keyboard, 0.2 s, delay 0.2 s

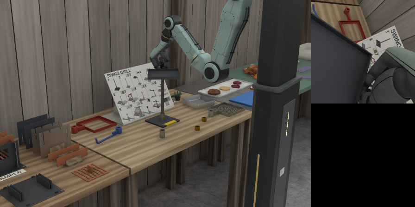R 44 578 2174, 33 94 10, -92 30 24, 0, tips 15 51 146, 22 64 149, 8 54 76, -13 40 103. Base. Camera 887, 0 33 94, 100 0 0

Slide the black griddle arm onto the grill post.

> a3 f16 w1 e2
